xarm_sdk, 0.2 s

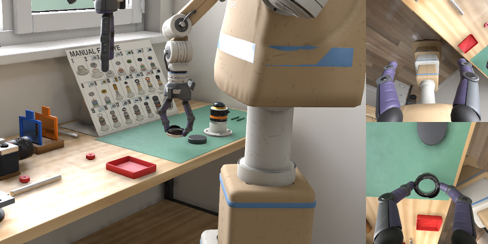R 178 -493 62, 1 0 -100, -78 63 0, 49, tips 0 -33 146, 0 32 146. L 347 -13 351, 0 0 -100, 0 -100 0, 126, tips 0 75 146, 0 -74 147. Base. Camera 260 1179 546, -6 -96 -26, -100 5 3
right.set_servo_cartesian([178.1, -493.0, 62.4, -179.8, 0.3, -129.0])
right.set_gripper_position(327)
right.move_thumb(0.0, -33.1, 145.7)
right.move_index(0.0, 32.0, 146.2)
left.set_servo_cartesian([347.1, -13.1, 351.1, -179.9, 0.1, 0.0])
left.set_gripper_position(850)
left.move_thumb(0.0, 74.6, 146.0)
left.move_index(0.0, -74.0, 146.6)
base.move(0.0, 0.0, 0.0)

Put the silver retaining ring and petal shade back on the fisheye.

right.set_servo_cartesian([175.1, -497.0, 106.8, -179.9, 0.3, -123.0])
right.set_gripper_position(229)
right.move_thumb(0.0, -10.3, 139.7)
right.move_index(0.0, 0.0, 135.2)
left.set_servo_cartesian([347.0, -13.0, 351.1, -180.0, 0.1, 0.0])
